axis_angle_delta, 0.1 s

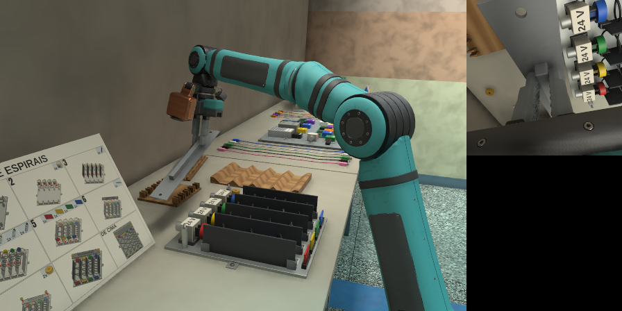R 632 -486 1057, 6 15 -99, -96 27 -2, 13. Base. Camera 383 656 1348, 12 -95 -27, -99 -13 2

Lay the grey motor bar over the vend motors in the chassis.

position: -4.6 2.5 -4.1; rotation: 0.98 -0.11 0.18 10.9; gripper: 0.0
base: 0.0 0.0 0.0
